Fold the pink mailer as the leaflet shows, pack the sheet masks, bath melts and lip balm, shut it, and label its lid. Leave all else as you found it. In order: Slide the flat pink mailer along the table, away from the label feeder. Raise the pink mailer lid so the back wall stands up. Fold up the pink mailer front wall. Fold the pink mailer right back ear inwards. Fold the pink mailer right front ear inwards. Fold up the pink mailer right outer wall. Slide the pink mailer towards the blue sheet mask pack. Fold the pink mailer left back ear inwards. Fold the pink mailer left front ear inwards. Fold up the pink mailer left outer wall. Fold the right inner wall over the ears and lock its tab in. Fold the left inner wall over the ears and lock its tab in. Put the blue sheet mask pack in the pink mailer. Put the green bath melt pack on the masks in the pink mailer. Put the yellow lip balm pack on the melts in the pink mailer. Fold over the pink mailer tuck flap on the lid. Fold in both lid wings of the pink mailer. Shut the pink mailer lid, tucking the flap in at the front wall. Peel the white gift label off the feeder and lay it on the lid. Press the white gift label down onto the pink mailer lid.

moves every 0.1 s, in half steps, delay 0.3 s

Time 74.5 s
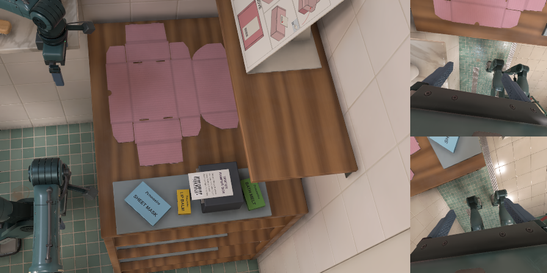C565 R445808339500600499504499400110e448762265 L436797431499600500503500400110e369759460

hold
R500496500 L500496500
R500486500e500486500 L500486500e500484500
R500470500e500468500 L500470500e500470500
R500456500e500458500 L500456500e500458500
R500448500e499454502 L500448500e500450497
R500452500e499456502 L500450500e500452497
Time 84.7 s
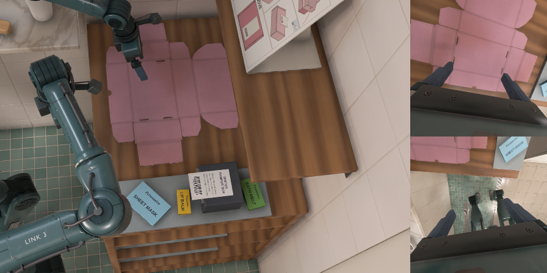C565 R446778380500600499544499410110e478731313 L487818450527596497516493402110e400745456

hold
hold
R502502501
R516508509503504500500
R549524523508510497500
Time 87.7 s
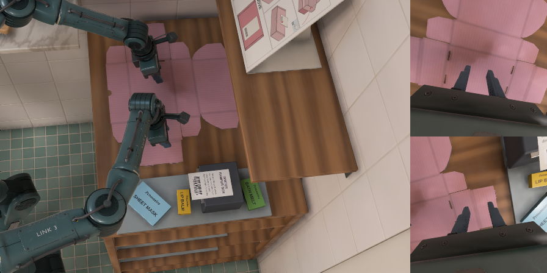C565 R508832398529596504514500401036e474766324 L501834449530595504514500401033e414756444

R507544514 L510542498
R503544505 L504544501
R500540503 L503540500
R500526500 L500526500
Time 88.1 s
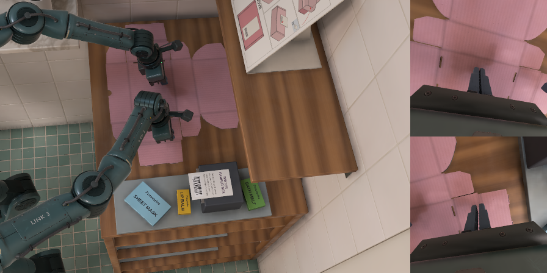C565 R511842403530595504514499401001e465771335 L505842448531595504514500401000e418763437

R500522500
hold
hold
R480522499 L479518497e481482534
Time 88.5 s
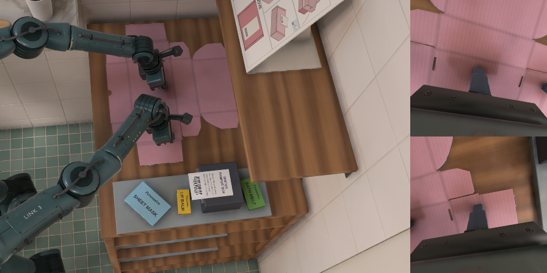C565 R512847404531595504514500401000e459774340 L506848448532595505514500401000e420769432

R459522496 L456518493
R440522493500500503500e536506455 L433518490
R434522491 L425518489
R436522492 L427518490
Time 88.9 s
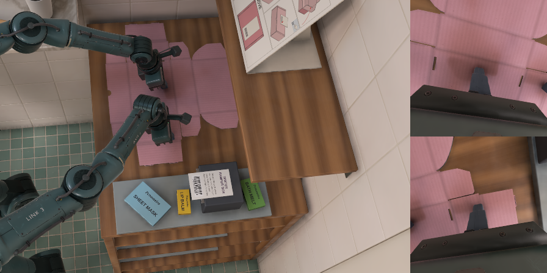C565 R511847404532595504514499401000e461774338 L505848448532594505514500401000e419767435

R437522491 L428518491499498504500
R434522491 L427518490
R435522489 L427518490
R437522491 L426518492
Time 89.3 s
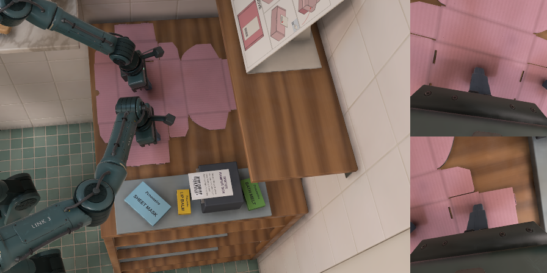C565 R499847403533594505514500401000e467774330 L491848446533594505514500401000e410759448

R502502501500500500510 L502502501500500500500
R504502501500500500505
hold
R501502498
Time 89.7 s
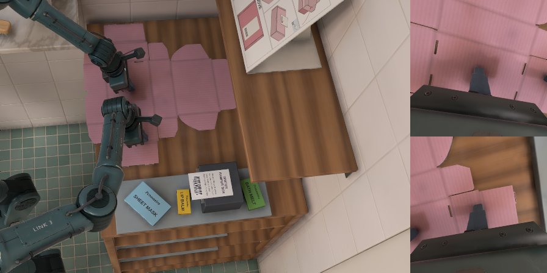C565 R492847402533594505515500401000e469774328 L479848444533594505515500401000e401754455

hold
hold
hold
R501504498 L499506502
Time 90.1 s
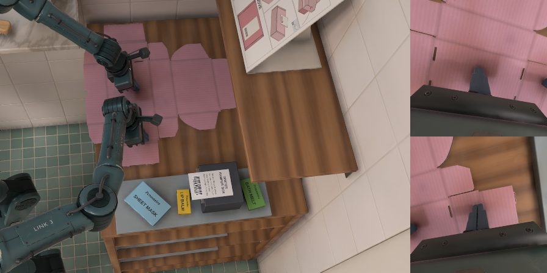C565 R492847402533594505515500401000e469774328 L483848445533594505515500401000e403755454

R501506498 L500508500
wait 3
R473508495 L464508496
R443508490 L428510488e450494534
R421510488 L408508487e435496539
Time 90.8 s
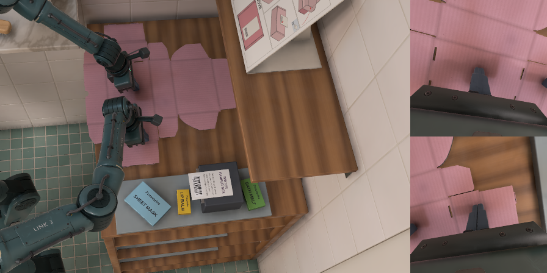C565 R492847402533594505515500401000e469774327 L483848445533594505515500401000e403755454

R418510488 L408508487e436494535
R421510488 L408510487
R427510487 L414508487500498503500
R451510492 L444508492e459510515
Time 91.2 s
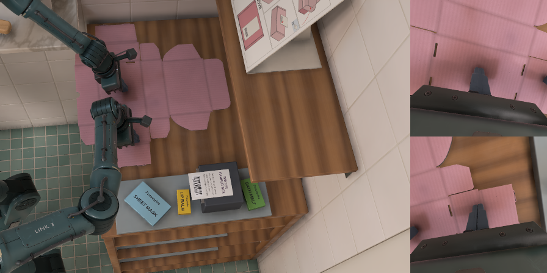C565 R485847401534594505514500401000e470775326 L474848443534594505515500401000e394754459

L477508496e482508506
hold
hold
R494508498499496502500 L493508496499498502500
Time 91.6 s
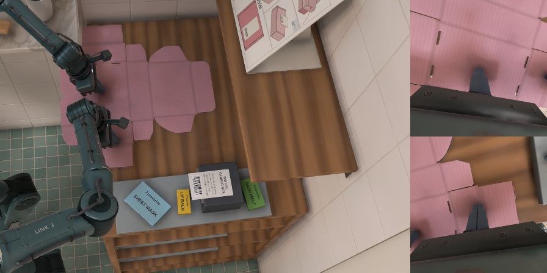C565 R471847399534594505514500401000e469777325 L457848441534594506516500401000e382753465

R493508496499494502500 L487508494499494502500
R493508496499492502500 L482508493497494503500
R494510495499492502500 L484508494499494504500
L488508495
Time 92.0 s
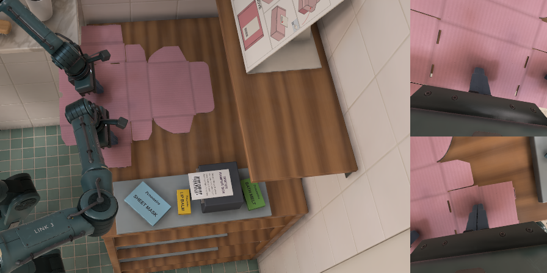C565 R470847399534594505515500401000e469776325 L456848440534594506516500401000e381754465

L493508496499498502500
hold
hold
R504470498499500502540e511478496 L483476496499502504540
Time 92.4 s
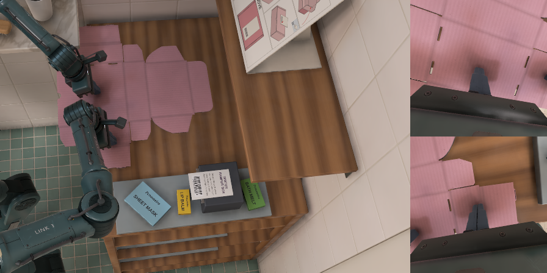C565 R469847398534594507520500402000e470776324 L453848440533594507520500402000e380754465

R513432500502500501540e521460491 L464446493499502507540
R535418512521500494540e532458469 L437450488499506507540
R554434517540498484540 L411484481498508509540
R571448524552496479540 L418516485498508509540e441514507
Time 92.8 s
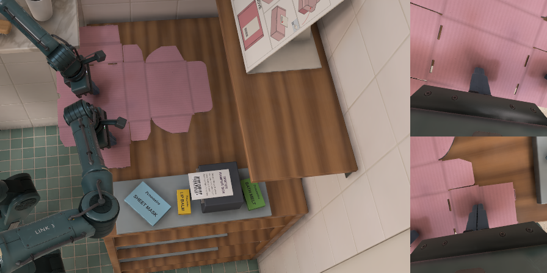C565 R469846398533594507520500402004e471775324 L452847439532594507520500402000e379753466

R580452529559496477540 L441532489498506509540e462522504
R583456529562496477540 L471542494499504504540e493522499
R583456529563496475540 L494546498500502503533
R582464528559496477538 L504538501
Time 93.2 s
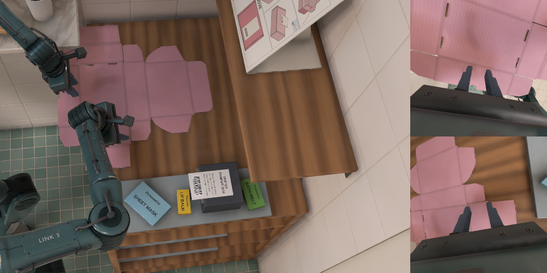C565 R480831402542586530522522405040e477769314 L436841436527596504516500401034e366751468

R581484522551496480500 L504530501
R579512515530496486500 L506524502
R574536516e490522512 L507522501
R551532536e491508545 L506514500
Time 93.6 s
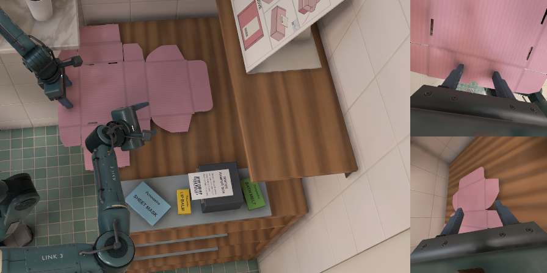C565 R495822407552561561530553421072e479774300 L433849435525597503514500401066e367755468

R524518555500500500460e488502561 L503506500
R509508557500500500460
R506506548500502500460
R503504527500502500460
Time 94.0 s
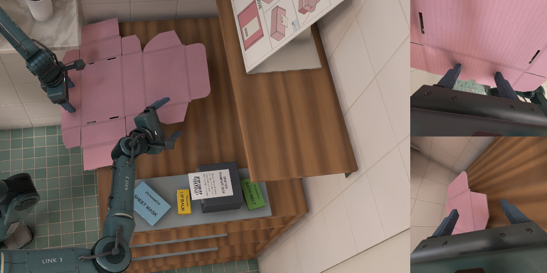C565 R512826413554544571536564433096e477780302 L434854436525597504514500401076e369757467

R501502508500500500460
R500500500500500500460
R500500500500500500460
R497498497500500500465
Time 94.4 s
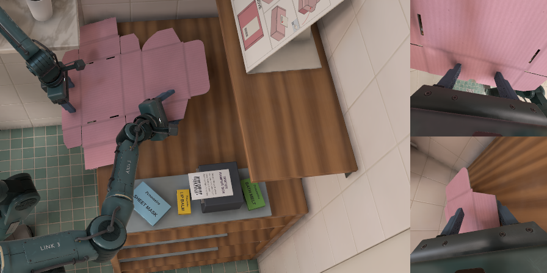C565 R513827423555544571536565432066e474781312 L434854436525597504514500401076e369758467

R495496496
R495496493
R494496492 L500502500
R497498492 L500502500498500499500
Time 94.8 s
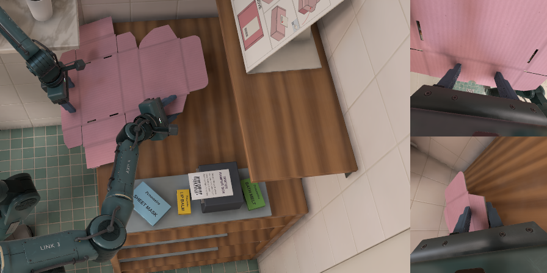C565 R513827422554544571536565433031e474781312 L434854436525597504514500401076e369757467

R497498495
R497498495
R497498495
hold
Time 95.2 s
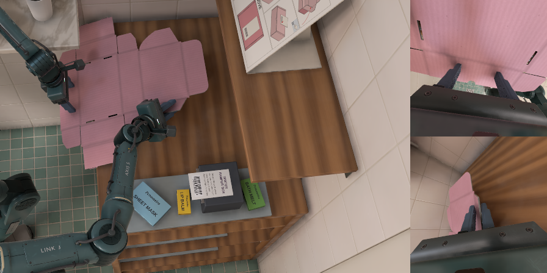C565 R512826421554544571536565433014e475781310 L434854436525597503514500401076e369758467

hold
hold
R500500500499500502497
L502492501501500498500
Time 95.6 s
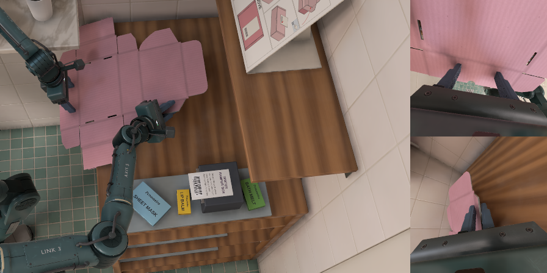C565 R511826420554544571536565433014e475781309 L434854436525597503514500401076e369758467

R502502501496500502497 L506456502502500489500
R503508500493498505497 L516424503504500477500e451474508
R504514501489498509500 L549432508505500460500e462488504
R506520502484498513497 L586460513508500444500e489518498
R506522505483498514500 L605478516509498437500
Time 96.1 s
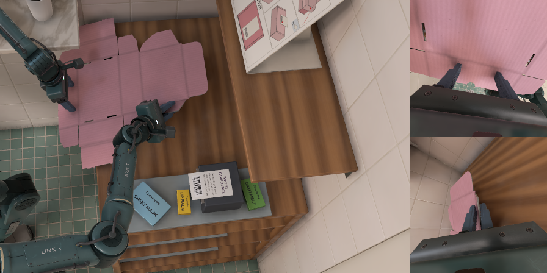C565 R511826420554545571535564432011e475780309 L435851436529596504514500401076e366756468

R505524504483496514500 L602486516508500438500
R504524501483496514500 L570506510505500457500
R507522501483496514500e497466534 L539528504503500479500
R506520502483498514500 L517542502502500491500
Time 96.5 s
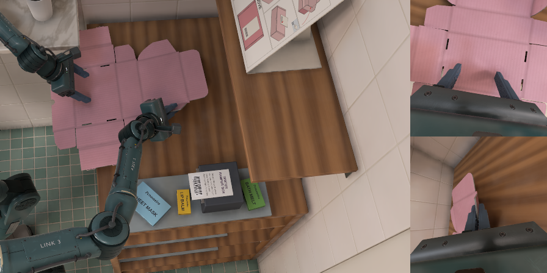C565 R513830421549556567531560427003e476775313 L450840438561579509514500401076e362759468

R506518502483498514500 L506546500
R502512501489498509500 L499534502
hold
hold
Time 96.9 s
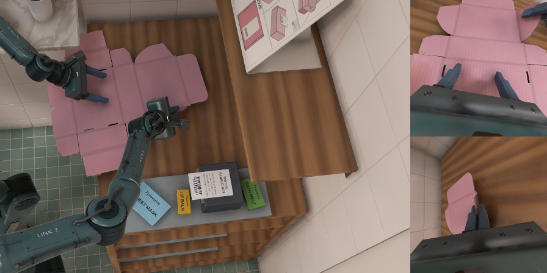C565 R514835421541569560527554420003e475769320 L461844439576565511514500401076e364768466

L496516499
R501494498499498502500
R484472497500478497500 L496518499
R464450493498460493500
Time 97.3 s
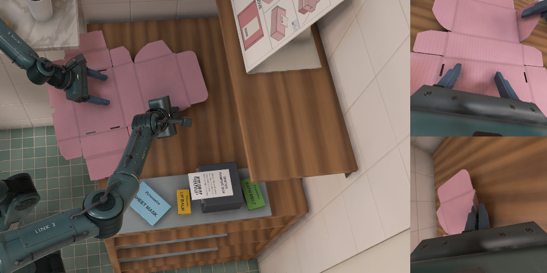C565 R514836421537573558526551418003e474768323 L461847439577563511514501401076e365771465

R451440490496456489496e531450458
R445442490493458489500 L494518500
R439448488495450490500
R435454481495436490508
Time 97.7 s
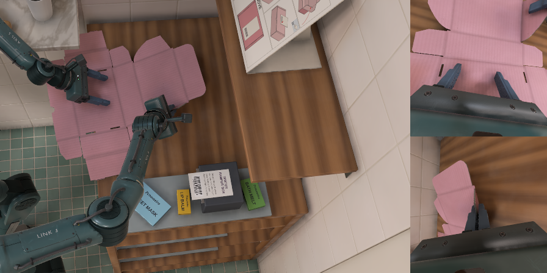C565 R510830420529572563543549424003e477765318 L461847439577563511514501401076e365771465

R431464475490428487508
R431470475484426481500
R433478480484428473500
R436486482487430466508e502486494
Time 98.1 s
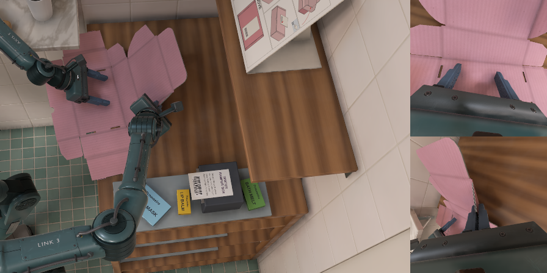C565 R498819416509572568573542446003e482757309 L461847439577563511514501401076e365771465

R441494483490434460500e501480498
R445500484491436455500e500476506
R446504486489438451500
R446508486486442449500
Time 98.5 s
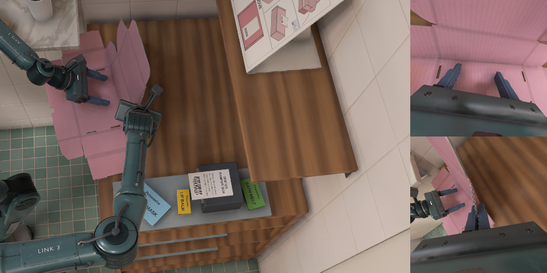C565 R485814411494579561597519486003e483754305 L461847439577563511514501401076e365771465

R447512488489446446500
R444518492494448442500
R446522493493448444500
R450524494487448447500e484468544 L496516502
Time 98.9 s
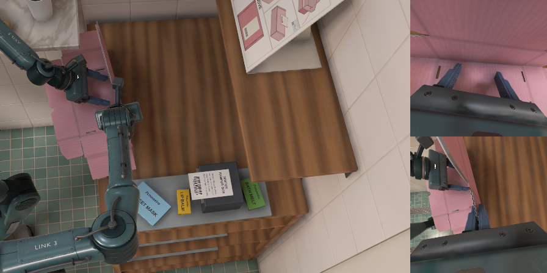C565 R474815407499585553594483529003e483748306 L461847439577563511514501401076e365771465

R460522497485454453500
R472518499487464466511
R489514501492486488500
R506504505501508511500
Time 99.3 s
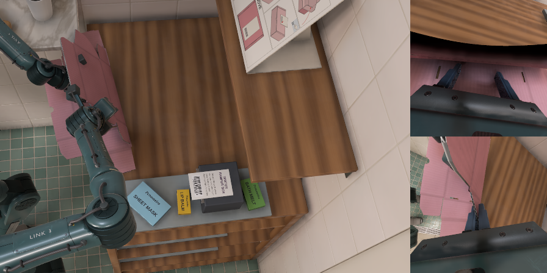C565 R463818405515585550563453561003e480741312 L461847439577563511514500401076e365771465

R526494509510530532497
R540488508513544546517
R552486510508550555500
R556486511505550559500
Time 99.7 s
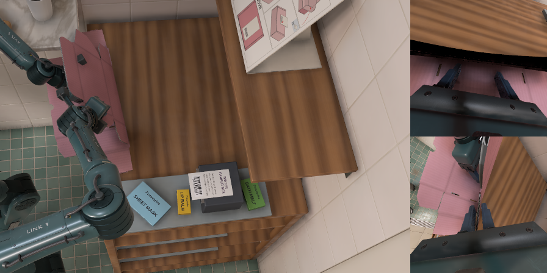C565 R462819405516586549559452565014e479739316 L461847439577563511514501401076e365771465

R558486513499550560500
R561488512495550559500
R562484508492552556500
R561476502486552554500
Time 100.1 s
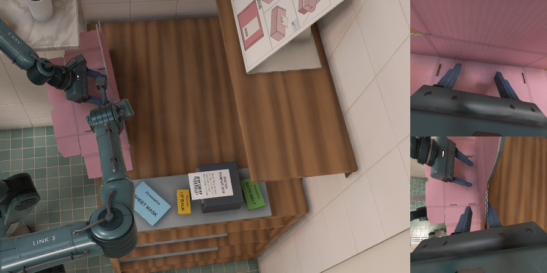C565 R473815407500586551592480534032e482745308 L461847439577563511514501401076e365771465

R563458491482546548500
R562442482482536540500
R543456484488520524500e498482509
R515482495495506509500e498488506
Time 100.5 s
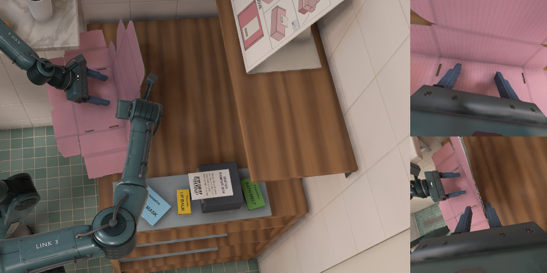C565 R485811408483586547598521497031e482751309 L461847439577563511514501401076e365771465

Re497494503
hold
hold
R502502501
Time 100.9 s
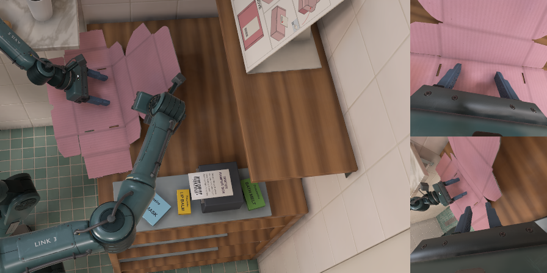C565 R493803405476587544592535483031e481749311 L461847439577563511514501401076e365771465

hold
hold
R503504503
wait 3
R472516489493526502468 L496518499493496520500
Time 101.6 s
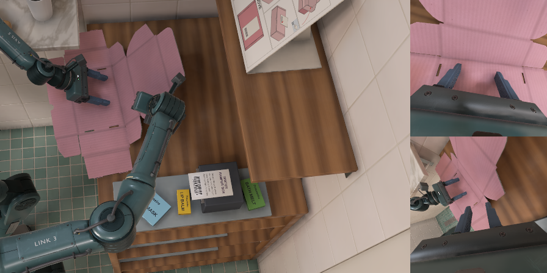C565 R493803405476587544593534483031e481749311 L461847439577563511514501401076e365771465

R440530478487552502500 L496518499490494536500
R425538470485564503500 L497520497489494543500e565450501
R425538470485564503500e497442492 L496522499489494543500e569448496
R424536472485562505500e488438514 L494522498488494542500
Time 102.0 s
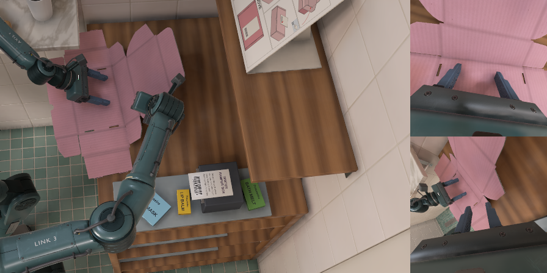C565 R491805405479587543591534476029e482748309 L461847440574566511515500401076e366769465

R426536473485562505500e483446533 L493522496488494542500
R426538473483564504500 L493522496488494542500
R423540476485562503500 L493522496488494542500
R421540482490552502500 L493522496489492543500
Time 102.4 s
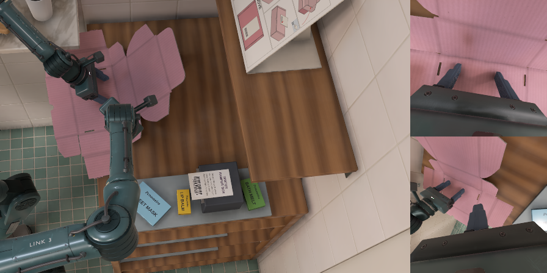C565 R475812398497592539570530435000e482736306 L462848440552585510519500402076e380758465

R418542491497538497500 L491522495489492541500
R411546503504522493500e466508571 L492520493491494526500
R407548513509510489500 L494520495
R406550517510504488500e466552571
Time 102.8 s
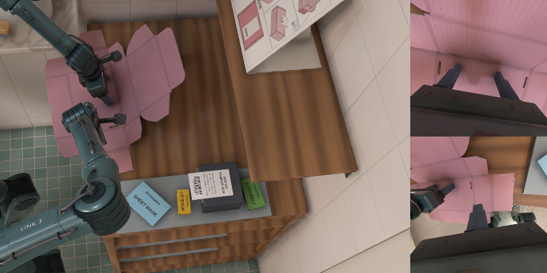C565 R460820393509595529539523411000e477730317 L462848440529596507522501403076e392752461

R408552516512502486500e477596557
R419556520513502488500e479622543 Le505504497
R434564528516502487500e471636531
R463578534517500486500e471642509
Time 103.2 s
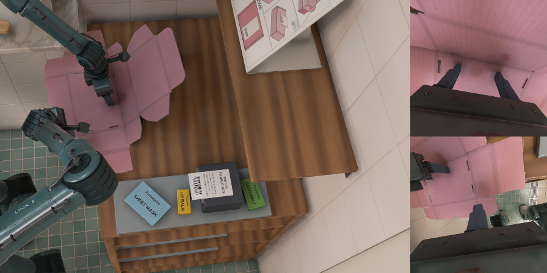C565 R439831394521593531528525407000e469736333 L462848440514599504525501403076e395752459

R489588541520500486500e471640488
R502598541522498487500e464640474
R509592539519498487500e461622466
R525572529512498492500e473588464
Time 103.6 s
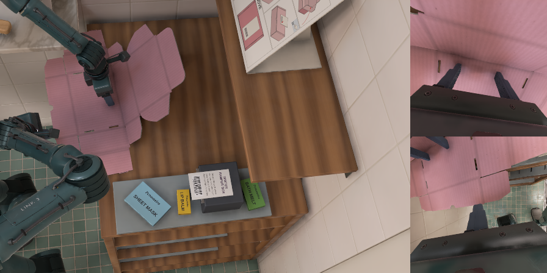C565 R425842399529587539530531410000e464763339 L462848440514599504525501403076e396751459

R536544520e492550467
R528500508e508520472
R504462501 L493518496497500503500
R497444500
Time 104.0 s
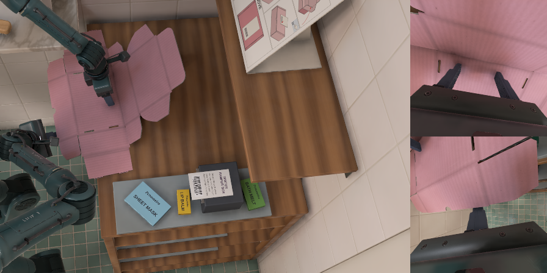C565 R426862408537577552534541415000e456788333 L462848440514599505525501403076e396751458

R496442499
R502440501e519470506
R510442503e522466505 L493518496
R522444508499500504500e527466497
